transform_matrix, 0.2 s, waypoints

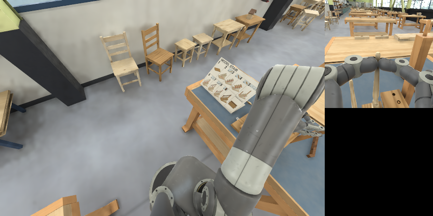R 715 -238 326, 81 -58 -1, -58 -81 0, 0, tips 0 -14 158, 30 100 174, 0 9 160, -30 101 174. Base. Camera -5 200 866, 42 33 -84, 62 -78 0
matrix: 0.005 -0.581 0.814 0.715 -0.005 -0.814 -0.581 -0.238 1.000 -0.001 -0.007 0.326; gripper: 0.000; thumb: 0.000 -0.014 0.158; index: 0.030 0.100 0.174; middle: 0.000 0.009 0.160; ring: -0.030 0.101 0.174
base: 0.000 0.000 0.000

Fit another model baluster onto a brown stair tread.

matrix: 0.006 -0.580 0.815 0.731 -0.005 -0.815 -0.580 -0.250 1.000 -0.001 -0.008 0.316; thumb: 0.000 -0.011 0.156; index: 0.030 0.101 0.173; middle: 0.000 0.004 0.156
